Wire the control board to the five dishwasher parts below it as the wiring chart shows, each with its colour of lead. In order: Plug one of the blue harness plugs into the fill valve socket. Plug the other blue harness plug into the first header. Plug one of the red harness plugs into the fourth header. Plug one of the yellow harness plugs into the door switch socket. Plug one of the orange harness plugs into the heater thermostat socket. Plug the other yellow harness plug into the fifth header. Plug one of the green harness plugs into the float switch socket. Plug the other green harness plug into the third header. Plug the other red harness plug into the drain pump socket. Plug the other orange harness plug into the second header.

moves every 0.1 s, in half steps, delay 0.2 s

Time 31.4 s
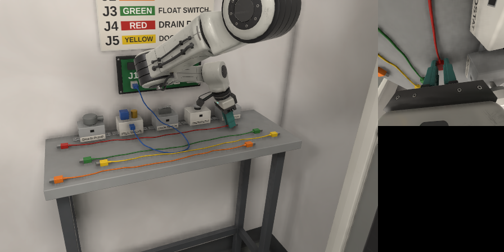C525 R543630530532594511468500595017e476556459

R485446493500470500500e470470489
R478448493500464500500
R476450489498462499500
R472450488498462499500
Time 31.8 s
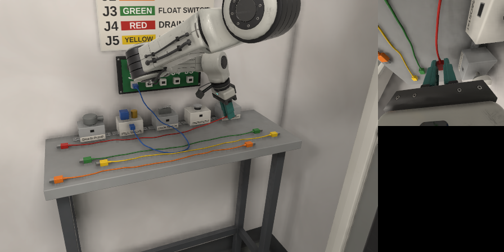C525 R541619529530594517452499588017e471551457

R470452486500462500500
R468454485500462500500
R466456486500462500500
R464458487500462500500e475474480
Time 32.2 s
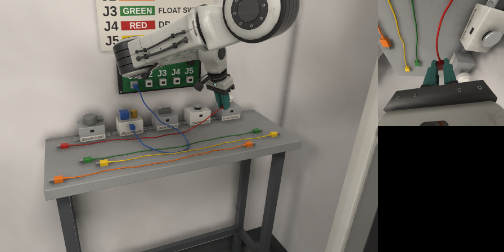C525 R534609526524594525429500570017e465547453

R464460484499460502500
R461462482499460502500
R457464484500462500500
R455464482500462500500
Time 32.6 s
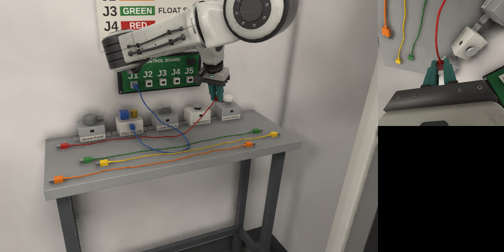C525 R527600523516594530412500547017e459542448

R454468484500462500500
R451472484500462500500
R449474488500462500500e483484479
R447476493500462500500e485482483
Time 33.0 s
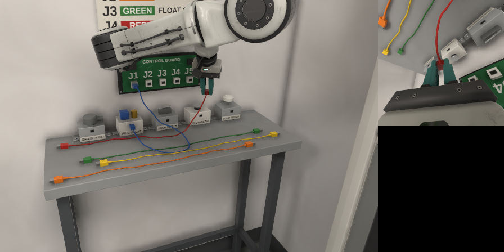C525 R516593520507594534402500520017e455540442

R446480503500462500500
R447486512500460500500
R449492523500460500500
R451498530500464500500
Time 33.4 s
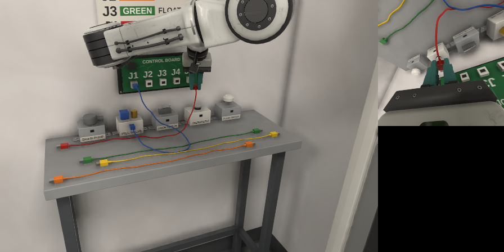C525 R505588520497594535400500491017e451537438

R460502532500470500500
R468502531500478500500
R479502524500486500500e506492515
R489502514
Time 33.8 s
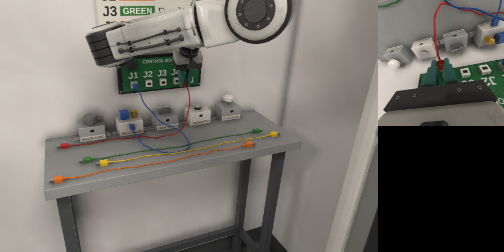C525 R495588526489594532406500466017e452537440

R495500506
hold
hold
hold
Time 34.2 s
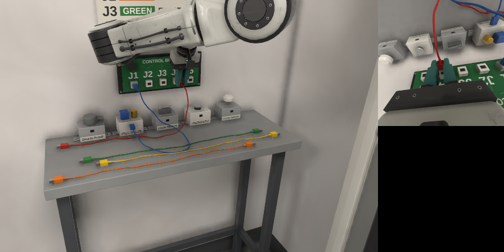C525 R493588529487594532407500462017e453536442

R498500503493500499500
R498500506487500497500
R498498509490500497500
R497498508
R494498511
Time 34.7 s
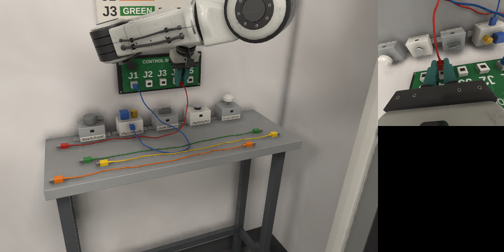C525 R493589529488595527407499462017e454535444

R493500515
R495500516
R492502519
R492500519
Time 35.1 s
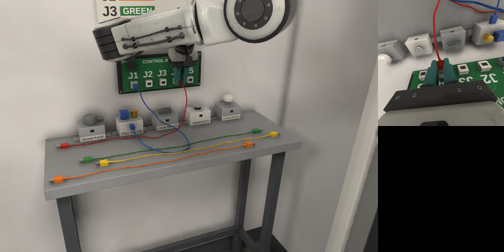C525 R492588532489596525407499463017e455535446

R490502523
R489502524
R489502520
R495500509
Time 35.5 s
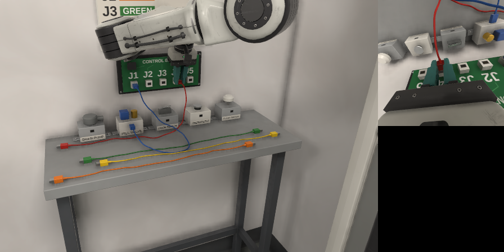C525 R491588533490597523407499462017e456535448

R501500496
R502500494503500500500
hold
hold
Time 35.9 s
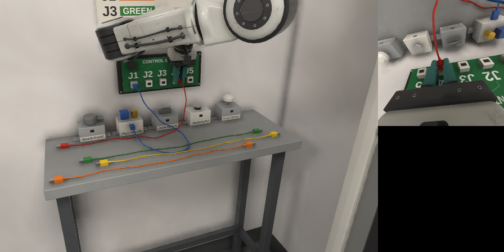C525 R491588534489596526407499462017e456535448

R502500494498500499511
hold
hold
R502498494497500500500
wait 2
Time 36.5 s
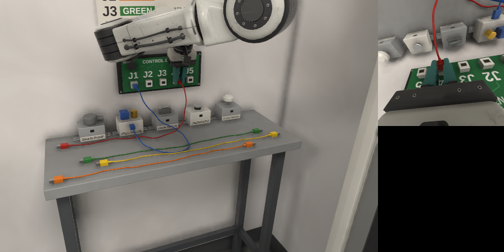C525 R491589534489596527407500463017e456535447

hold
hold
R500494497
R500486490500498500500
R495476473500492500500e485484483
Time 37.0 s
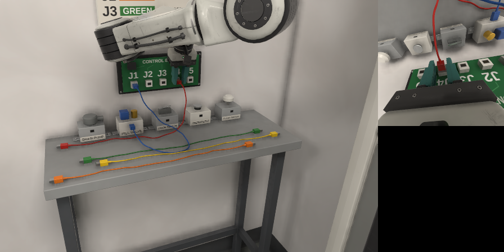C525 R491588533489596526407499463028e456535447

R488468450502482501500
R477472426502474501500
R467484410502466501500
R460494402500462500500e468506421
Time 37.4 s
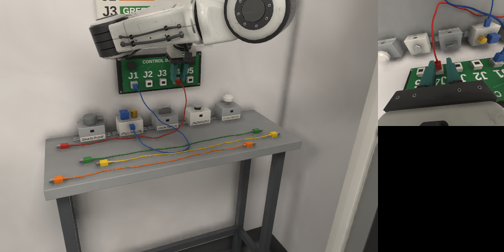C525 R490584528487596525410499457028e453533443

R458498398500460500500e470506415
R455504398502460501500e477512413
R453508402502460501500e483514412
R449514403500460500500e488516409
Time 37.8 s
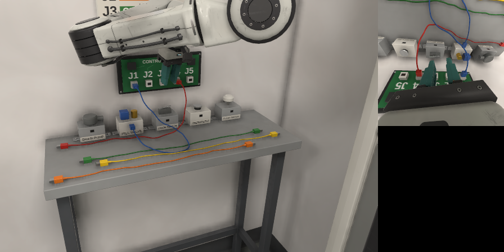C525 R481581508480595522425500434028e446534427

R445520405500460500500e495518409
R441528413500460503500e498518409
R438534418500460503500
R434540422499460502500
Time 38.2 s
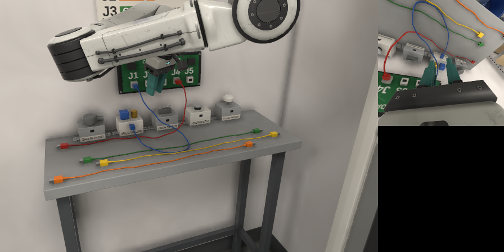C525 R470584487474595517447500415028e443537407

R432546428499460502500
R431552435500460503500e517524430
R433558439500460503500e520524439
R437564448500462503500e523530452
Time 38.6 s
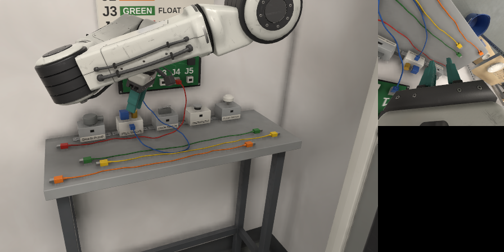C525 R456593470469595508475500403028e445543388

R442574457500462503500e523536467
R454578468500464503500e522540485
R466576481499470502500e520540498
R479560491500480500500e515532504
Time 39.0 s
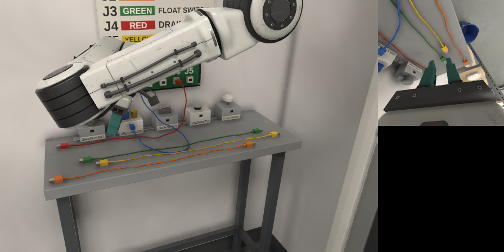C525 R442607459466594499503500400028e450549378

R490540497500490500500e510522503
R497520498e504510501
hold
hold
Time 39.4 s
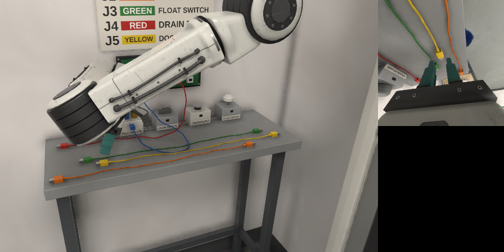C525 R437621456466594493520500402028e453556378

hold
hold
R499508502500488500500
R498518503500476500500
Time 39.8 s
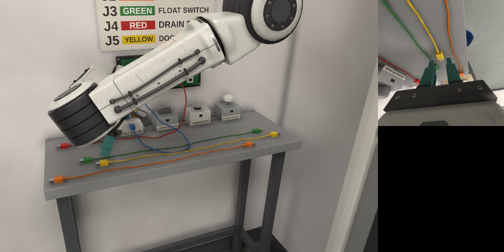C525 R437622456466594493520500402028e453557378

R499528504500476500500
R499530502500482500500
R499530502502490501500
R502526501
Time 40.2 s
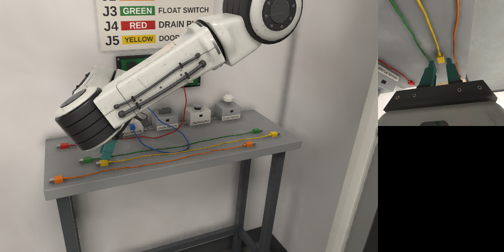C525 R436626457468594488534500406028e454560381

R500518500
R500510500
R500504500
hold
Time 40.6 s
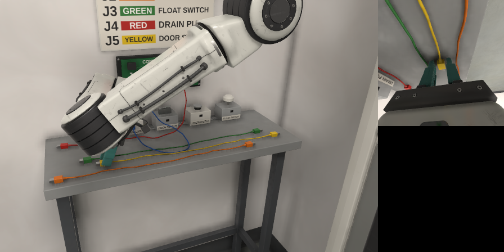C525 R436631457468594488536501407028e456563382

hold
R500498500500500500472
hold
hold
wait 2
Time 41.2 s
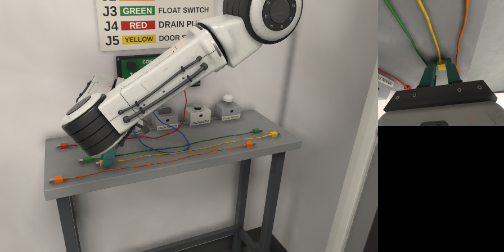C525 R436631457468594488536501407026e456563382

hold
R500494500e494492501
R502482501500502500500e493486499
R506460502500508500500e488478496
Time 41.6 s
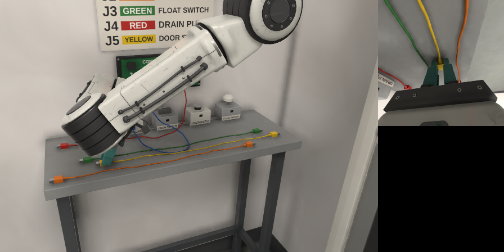C525 R436631457468594488536501407017e456563382

R509434505500514500500e482468491
R515412507500524500500e477458490
R524402511498532499500e475450493
R536402516498536499500e474448500
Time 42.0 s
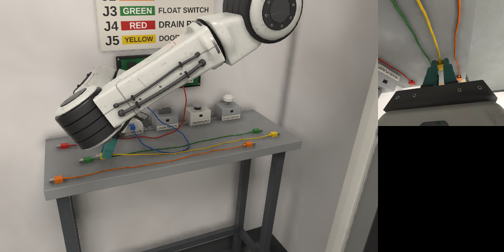C525 R437623458467594490531501405017e454559381

R548408520500538500500e475450509
R561420526500538500500e476456517
R575434531500538500500e471442536
R588452534498538499500e473448550
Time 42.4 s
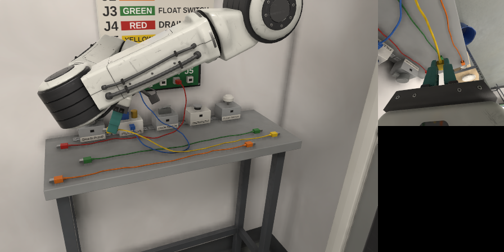C525 R445602461465594499505501400017e448548380

R597466536498538499500e476452563
R600478538500538500500e482458575
R603488541500538500500e490476584
R601502544500538500500e500502587
